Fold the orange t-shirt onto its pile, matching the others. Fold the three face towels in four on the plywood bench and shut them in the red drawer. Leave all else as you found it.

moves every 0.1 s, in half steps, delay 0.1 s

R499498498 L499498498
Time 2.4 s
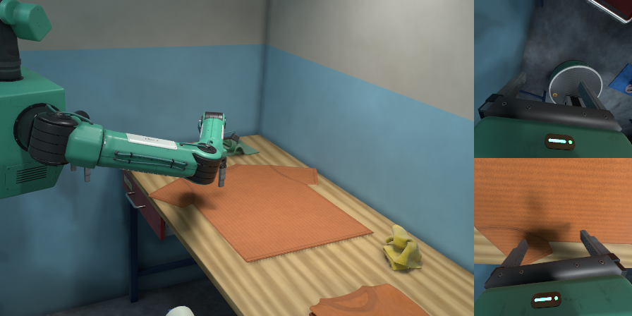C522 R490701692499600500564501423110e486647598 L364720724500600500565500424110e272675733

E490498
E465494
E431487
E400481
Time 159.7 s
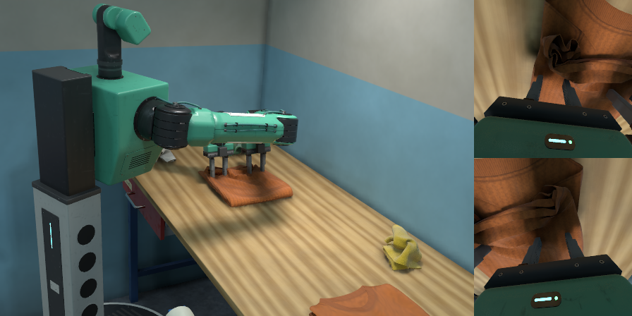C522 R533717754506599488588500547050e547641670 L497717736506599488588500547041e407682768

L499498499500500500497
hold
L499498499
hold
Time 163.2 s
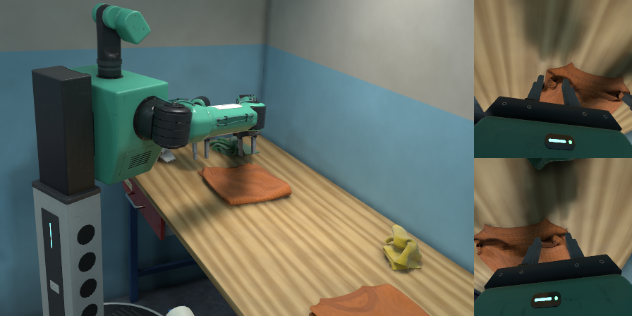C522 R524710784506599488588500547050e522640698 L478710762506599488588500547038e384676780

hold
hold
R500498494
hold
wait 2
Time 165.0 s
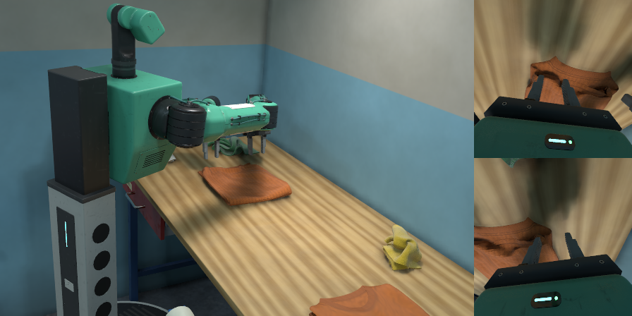C522 R535710787507599488588500547050e533640701 L488710766507599488588500547038e395677784

hold
R497496497
hold
R498500490497500500500 L498500493499500496506
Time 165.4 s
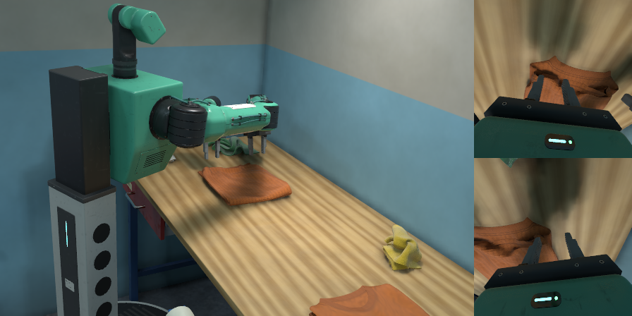C522 R535710787507599488588500547050e534640701 L488710765507599488588500547038e395677784

R497502475487502502500 L493502476494498489500
R492504462480504503503 L487504462491496483510
R491504458477504503500 L484506456491496480500
R491504458477504503500 L485506458490496479504
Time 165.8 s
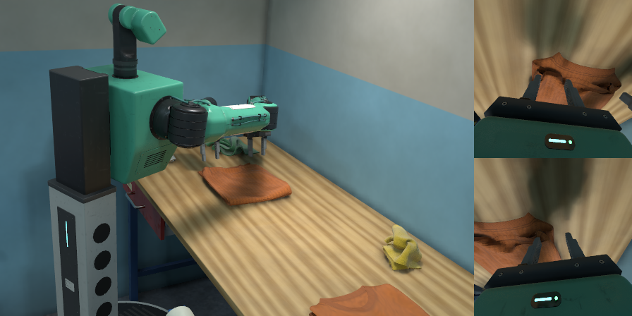C522 R534711783505598480589505546053e533641701 L487711761514598484587495549050e390680783

R494506458477504503500 L485506458490496479500
R494506463480502503500 L488504463491498483500
R497502477 L494502480496500490500
L498500493
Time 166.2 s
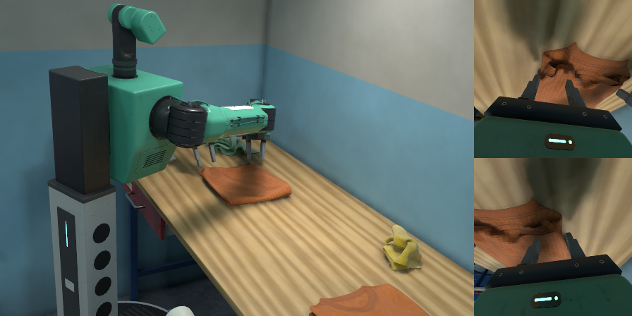C522 R533712775503593464589514543053e531643702 L484712753528593478585486551054e381686780

hold
hold
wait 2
L500500497
hold
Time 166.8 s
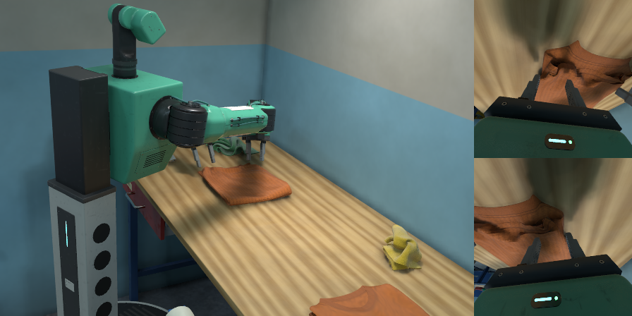C522 R533713774502593463589514543053e531644702 L484712753530593478585485551054e380687779

hold
hold
R501512493 L501512496
R503526489 L503526491
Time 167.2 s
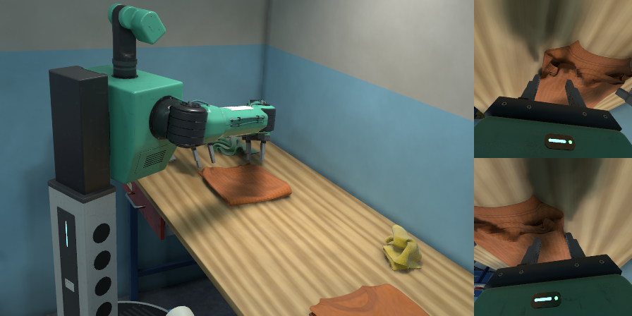C522 R533713774502593463589514543053e531643702 L484713752530593478585485551054e380687779

R504532487 L501534490
R504530487 L501532490
R504530487 L501532493
R504528487 L501530493
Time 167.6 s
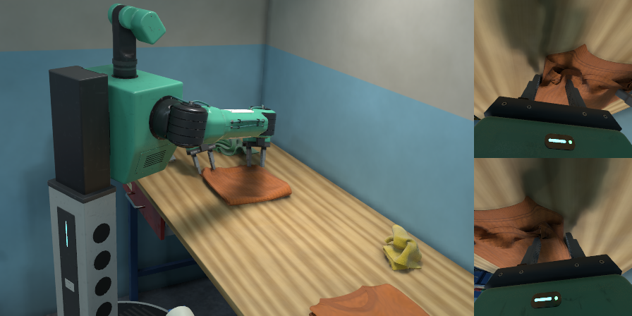C522 R534720772502593463589514542053e532647701 L485720751530593478585485551054e379689777

R503516491 L500518494
hold
R500504497497500500500
hold
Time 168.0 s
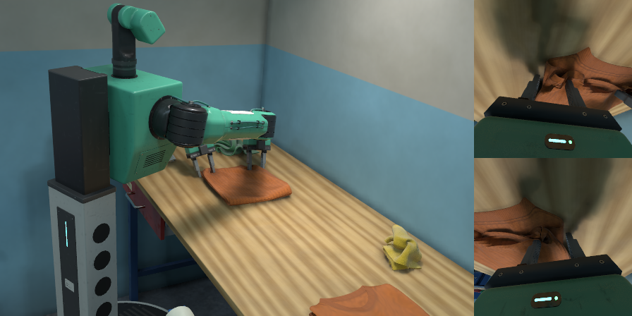C522 R534722771503593464589514542052e532649700 L485723751530593478585485551054e378691776

hold
R497504494501500501496 L503506497499500501495
R496504493501500501491 L504504499499500501490
R494504492 L507504498
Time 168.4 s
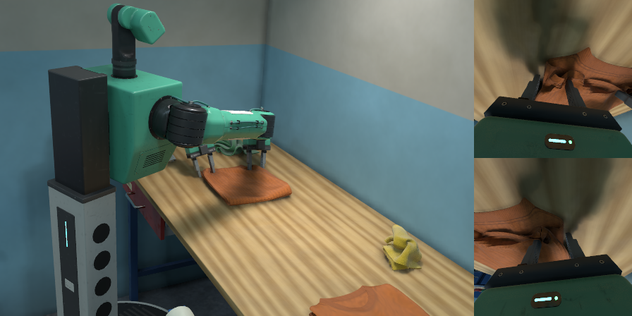C522 R534722771502593463590514542044e531649701 L485723751530593477585486551044e379691776

R496504493500500500493 L504504499500500500494
R493504493 L506504500
R494504494500500500495e496498504 L504504499500500500494
R494504494 L506504500
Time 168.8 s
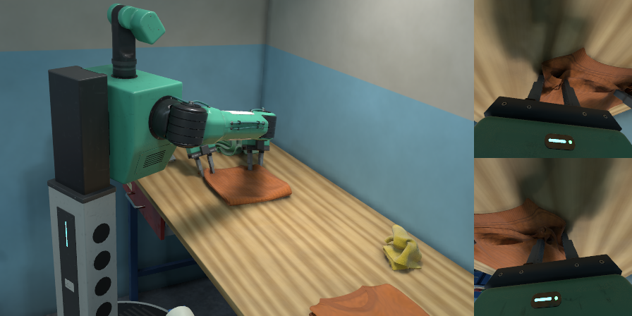C522 R533722771502593463589515542032e532649700 L486723751531593478584484551032e379691776

R496504493500500500494 L503504500500500503494
R496504493 L504504501
R496504493500500500494 L503506500499500501495
R493504493 L504506501
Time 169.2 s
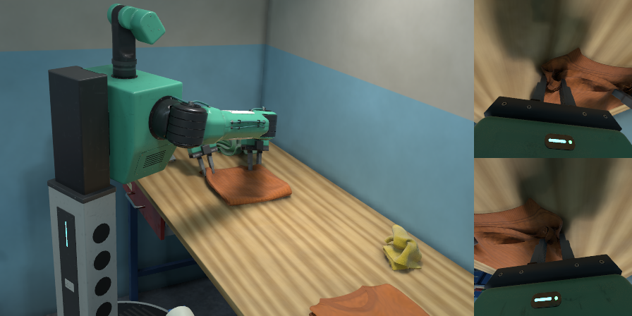C522 R532722770502593463589515542022e533648700 L487723752530593478584484551022e381691776

R494506494499500499494 L503506500499500501493
R494506494 L504506501
R496506493500500500493 L504506501500500503494
R496506493 L504506501e507494504
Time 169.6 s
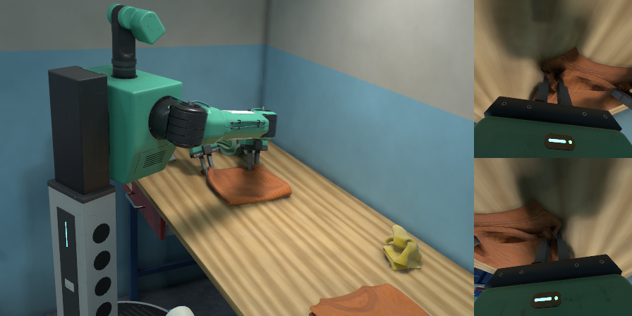C522 R531722770502593462589515542011e533648699 L488722752531592478585484551013e381691776

R496506493500500500496 L504508501500498503495
R494506494 L504506501
R493506493 L504508501499500501495
R493506493 L504508501500500500495
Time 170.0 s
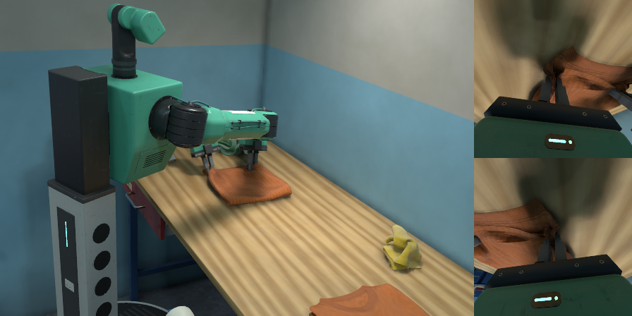C522 R530722769502593463590515542009e534648699 L489722753530593478584485552008e382690777

R493506493 L504508501
hold
hold
hold
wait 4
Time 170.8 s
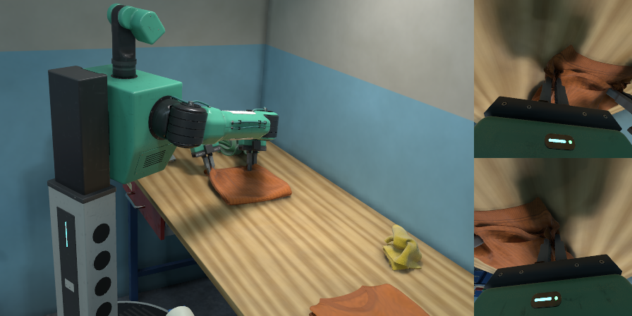C522 R529722769502593463590515542009e534648698 L490722753531593477584485552008e383690777

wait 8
R500490494504500501500 L501494496503500503500
R500476492506500503500 L503478494506500506500
R503466491507500504500 L504468490507500504500
R503460491507500504500 L503460489507500504500
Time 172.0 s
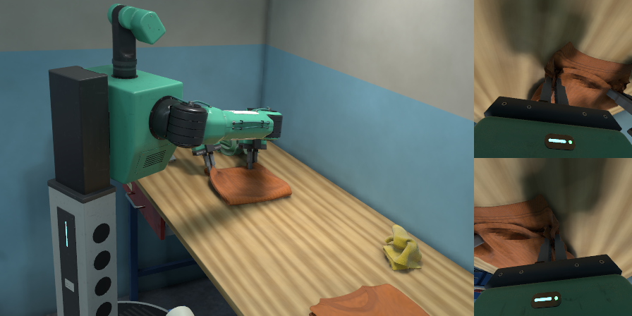C522 R529719768501594465589515543008e537647696 L490719753528594480585486551008e385689777

R503460491507500504500 L503458489507500504500
R503462491506500503500 L503460489507500504500
R503462491506500503500 L503462491507500504500
R503462491507500504500e520478486 L501462490506500503500
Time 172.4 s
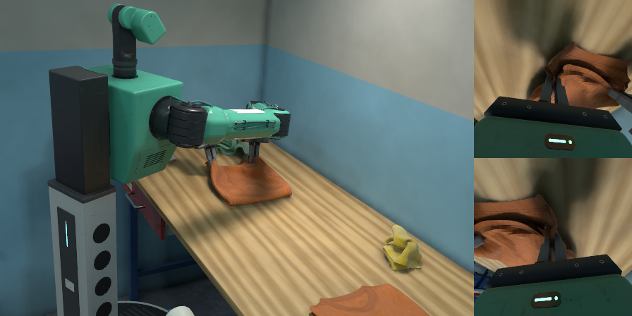C522 R530711767499595470589515543008e543644692 L491711751526595485585485550008e390686779

R504462493507500504500 L501460490506500503500
R503464494506500503500 L501464490506500503500
R500478494503500503500 L501478493506500503500
L500492497
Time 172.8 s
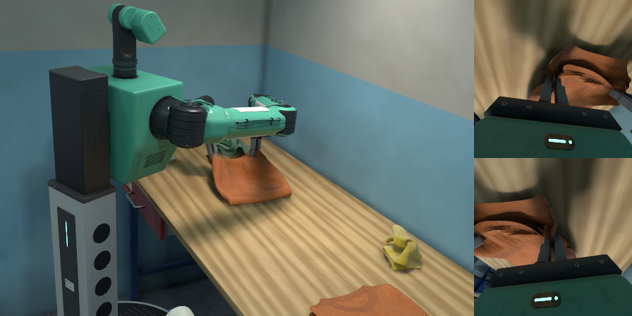C522 R531704766496597474588515544008e548639688 L492704749524596489585485550008e394682780

hold
hold
R499498499 L499498499
hold
hold
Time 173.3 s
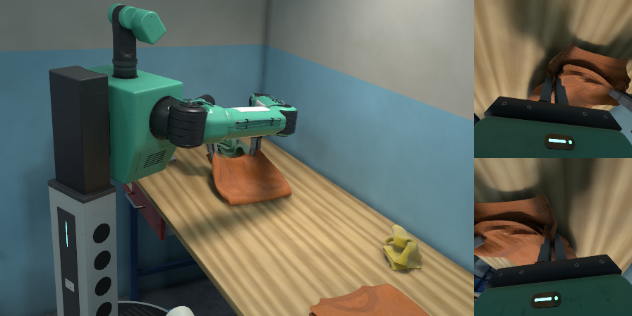C522 R531703766496597474588516544008e548639687 L492703749523597489585485550008e395682780

hold
R505480486504502501500 L504480487504502501500
R512462473509502503500 L511460477509504503500
R516452466511504505500 L515450470510504504500
R515454467510504507500 L515454470509502506500e550466503
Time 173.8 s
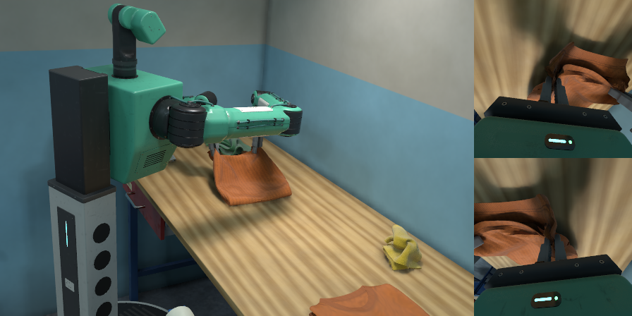C522 R533699762494597478589515544008e552638683 L493698746522597493586484548008e400680781

R514454469509504506500 L514454471510502504500e548450510
R512456470509502506500 L511454474510504504500e547438515
R514456469510502504500 L509454473510504504500e547432515
R515454467510502504500 L512452473510504507500e547428512
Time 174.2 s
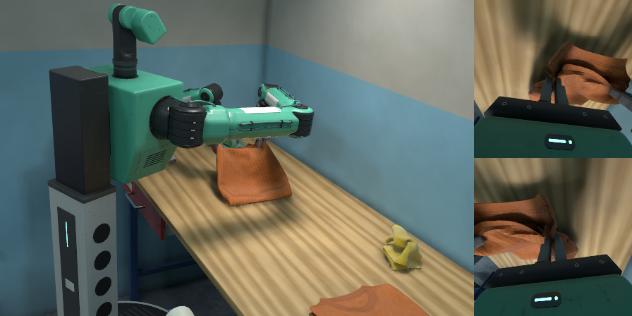C522 R536689756490598486589516543008e559634673 L496689740518598499588484545008e410670782

R512454467509504506500 L512452473510504507500e547422509
R512454467509504506500 L512452473510504504500e541424506
R514456469509502506500 L512454473509502503500e540424502
R512456473509502506500 L511456474507502504500e538426498
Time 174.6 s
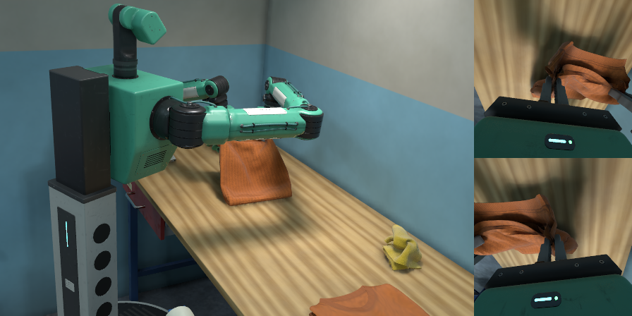C522 R540680749486599493590516542008e565631662 L500679735514599506590484542008e420654784

R505472483506502503500 L504472484506502503500e521456498
Le507486498
hold
hold
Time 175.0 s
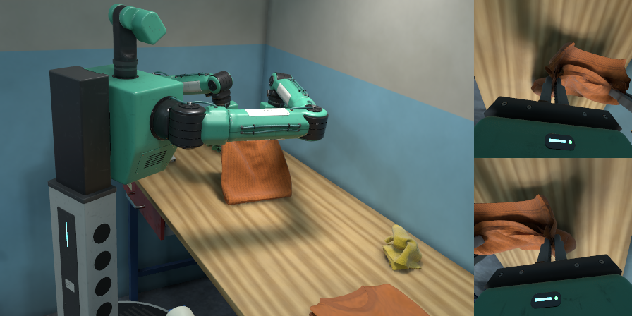C522 R541675746484599497590516541008e567630656 L501674732513599510590484540008e425643784

R499498499
hold
hold
hold
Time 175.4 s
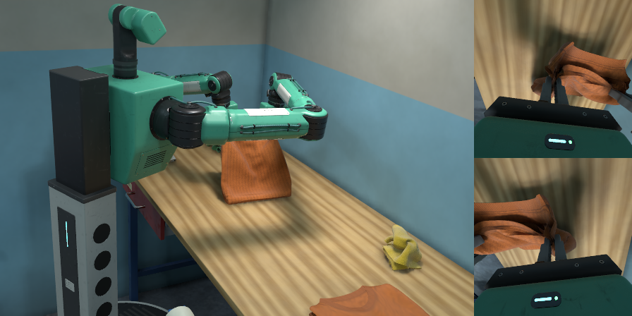C522 R542675746484599497590516541008e567630656 L501674732513599510590484540008e425643784

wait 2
R496492499 L496492499
R496482499e499482504 L496482499e500486500
R497470500e499468504 L499470499e500472500
R499458499e499462504 L499458499e500462500
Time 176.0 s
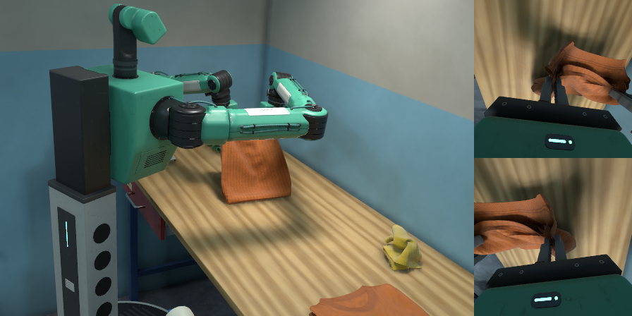C522 R541674746484599497590516541008e567628656 L501673732513599510590484540008e425642784

R497450497e499462504 L496450499e500458500
R497450500e499460504 L496450499e500458500
R497456500e497460506 L497456500e500460500
R497462500e499464504 L497462500e500464500
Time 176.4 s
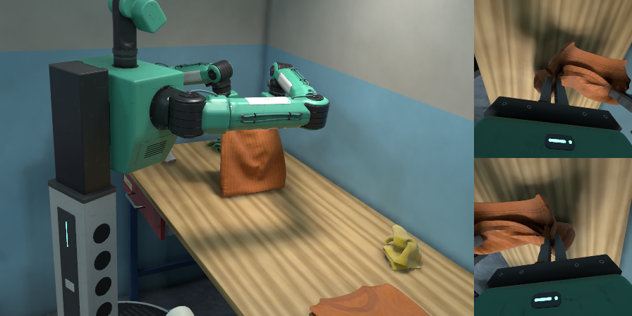C522 R542664746484599497590516541008e568619656 L501663732513599510590484540008e425633784

R499464499e499468504 L497464500e500466500
R499462499e499468504 L497464500e500468500
R496464499e499470504 L497466500e499468499
R496464499e499466504 L496464499e499466499
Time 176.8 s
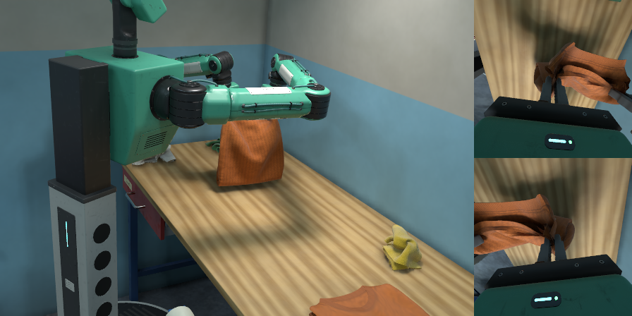C522 R542656746484599497590516541008e568612656 L501655732513599510590484540008e425625784

R497456500e499458504 L497456497e500458500
R497458500e499462504 L497458497e500462500
R496460499e499464504 L497460500e500464500
R496462499e499466504 L497462500e497464500
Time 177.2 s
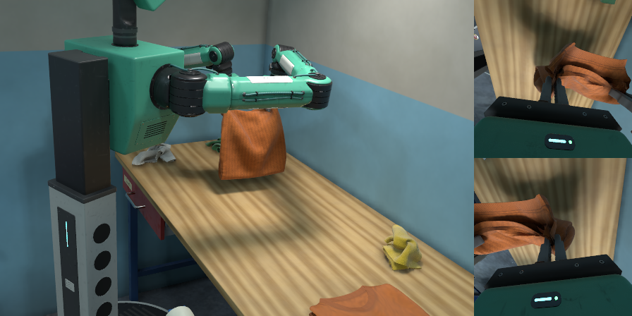C522 R542648746484599497590516541008e568603656 L501647732513599510590484540008e425617784

R499460499e499462504 L497460500e497460500
R497460500e499460504 L496460499e497460500
R496466499e499462504 L496466499e497464500
R496478499e499478501 L496480499
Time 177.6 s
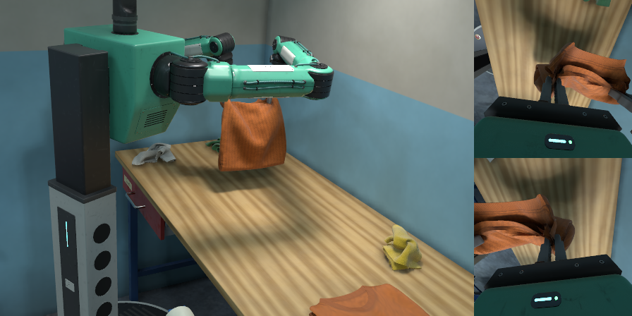C522 R542640746484599497590516541008e568595656 L501639732513599510590484540008e425609784

L497492500
hold
hold
hold
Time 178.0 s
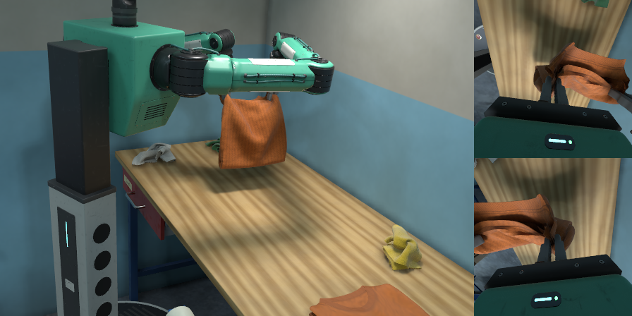C522 R542638746484599497590516541008e567592656 L501637732513599510590484540008e425606784

hold
hold
hold
hold
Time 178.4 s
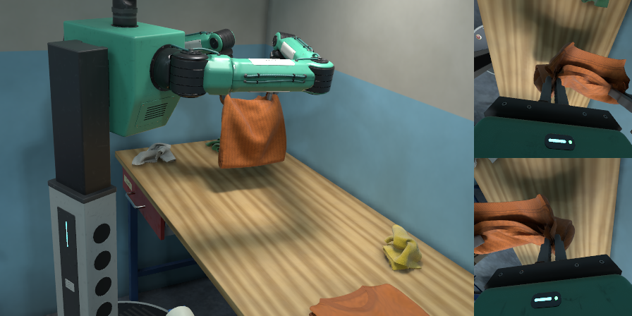C522 R541638746484599497590516541008e568592656 L501637732513599510590484540008e425605784

hold
hold
R500494492510510501500 L499494504509510503500e506470503
R504492484517520503500 L502490513518522504500e506446506
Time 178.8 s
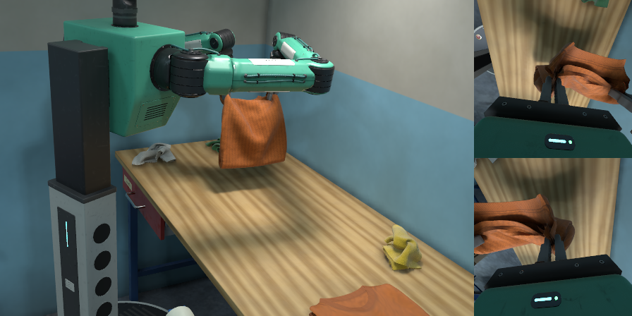C522 R542638746484599497590516541008e568592656 L501637732513599510590484540008e425605784

R510490479521524504500 L506486514521526504500e510442501
R508490480521524504500 L504488513521524504500e510442498
R507494481521524504500e513508440 L503490517521524504500e508442500
R507488484521524504500 L503486520521524504500e507452496
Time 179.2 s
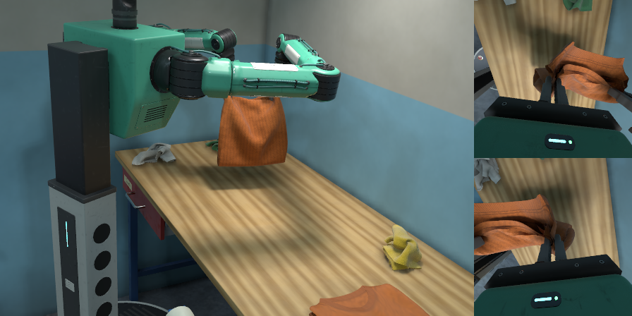C522 R544637742482598513595513528008e571595644 L502635735512597522596483522008e427594785

R505490483521524504500 L502488518521524504500e508466494
R507492481521524504500 L502492516521524504500e506474494
R508492483521524504500 L505488515521526504500
R508492483521524504500 L506488517521526504500
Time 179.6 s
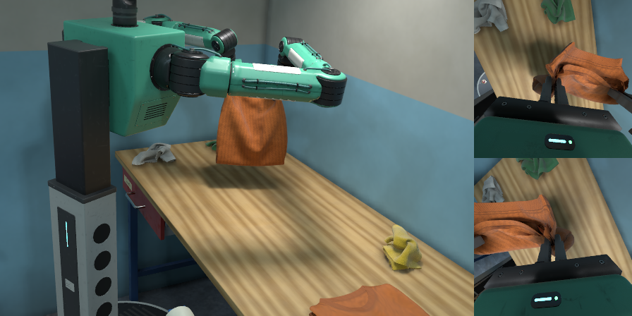C522 R546635739484593532598513513008e573595630 L504633739514593534599484503007e428584784

R507490487523524500500 L512488520521524498500
R505498489521524495500 L515494522520524494500
R507496493521524493500 L517496525520526494500
R508496494521524493500e497500466 L520496525521526493500
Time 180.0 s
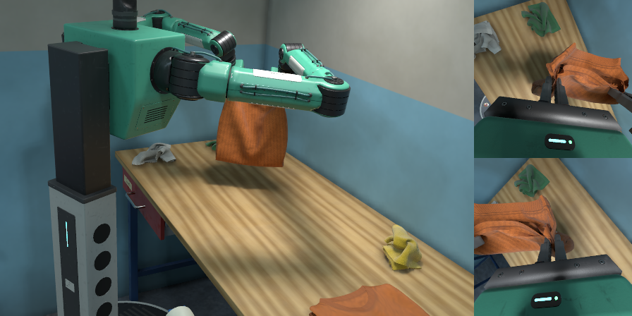C522 R548634736491587549599512497008e573598619 L507632743522587545597485482007e428580783

R507498493520524494500 L520496525521524493500
R508496491520524494500 L520494522521524493500
R507498493520526491500 L520496522520526494500
R507496493520526491500 L520494525520526494500e485506510
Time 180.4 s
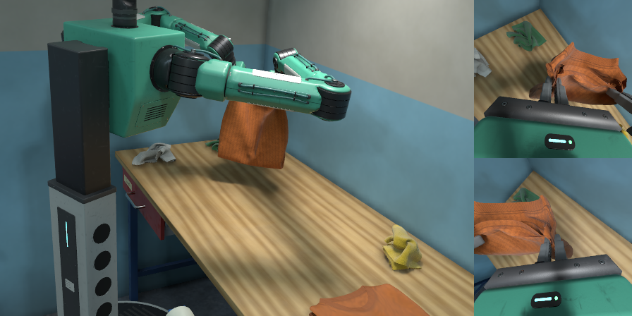C522 R551634735504579562598510481008e573599611 L512631749535578553591485462007e426578784

R507496493521524493500 L519494527520524491500
R508496494521524493500 L517496525520524491500
R507496493521524493500 L519494524521526493500
R506494491520522494500 L519494521520524494500
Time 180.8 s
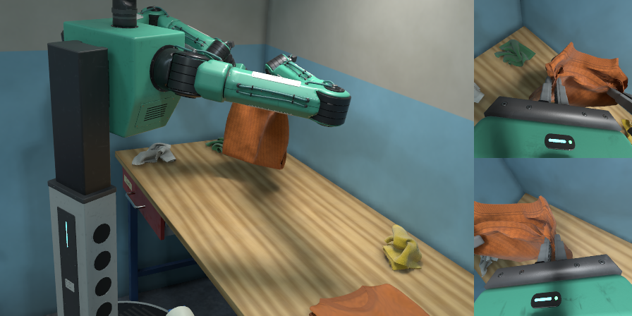C522 R553634733521568570593508464008e572602606 L517631754548567556582487444007e423578786

R503496494513514496500 L510496513513514496500
L501498504
hold
hold
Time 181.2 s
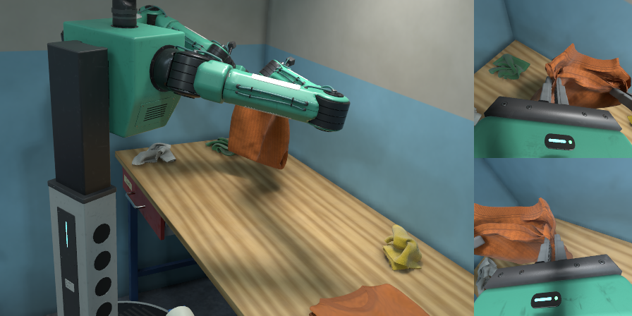C522 R554634732530560574589510456008e571604604 L520630757556561556575491435007e421577787

hold
hold
R496496501500502500500
R494496503 L494496500
